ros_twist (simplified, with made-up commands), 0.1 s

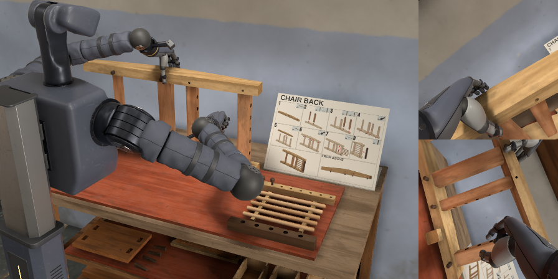R 590 -171 211, 65 -17 -74, 64 64 42, 15, tips 15 26 125, 15 67 125, 7 44 74, -10 40 66, -22 39 60. L 643 92 376, 25 -3 -97, -96 -16 -24, 89, tips 15 5 124, 21 -99 125, 4 -99 125, -13 -99 121, -27 -98 106. Base. Camera -824 -1064 1000, 75 50 -43, 55 -83 -1

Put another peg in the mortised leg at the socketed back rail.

right_twist: {linear: {x: 0.028, y: -0.187, z: -0.102}, angular: {x: 0.17, y: 0.64, z: -0.26}}
right_gripper: {position: 0.015}
right_thumb: {thumb_x: 0.000, thumb_y: 0.000, thumb_z: 0.000}
right_index: {index_x: 0.000, index_y: 0.000, index_z: 0.000}
right_middle: {middle_x: 0.000, middle_y: 0.000, middle_z: 0.000}
right_ring: {ring_x: 0.000, ring_y: 0.000, ring_z: 0.000}
right_little: {little_x: 0.000, little_y: 0.000, little_z: 0.000}
left_twist: {linear: {x: -0.004, y: -0.002, z: -0.005}, angular: {x: 0.00, y: 0.00, z: 0.00}}
left_gripper: {position: 0.067}
left_thumb: {thumb_x: 0.002, thumb_y: -0.051, thumb_z: -0.002}
left_index: {index_x: 0.000, index_y: 0.037, index_z: 0.002}
left_middle: {middle_x: -0.001, middle_y: 0.044, middle_z: 0.000}
left_ring: {ring_x: 0.000, ring_y: 0.040, ring_z: 0.000}
left_little: {little_x: 0.000, little_y: 0.038, little_z: 0.007}
cmd_vel: {linear: {x: 0.000, y: 0.000}, angular: {z: 0.00}}
